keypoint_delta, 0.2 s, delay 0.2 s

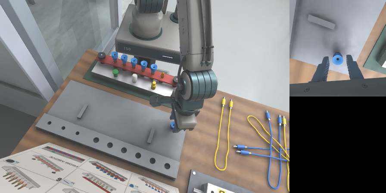R 150 550 240, 0 100 0, -11 0 99, 36. Camera 588, 8 85 52, 100 -9 0

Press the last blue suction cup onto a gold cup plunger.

R500517500
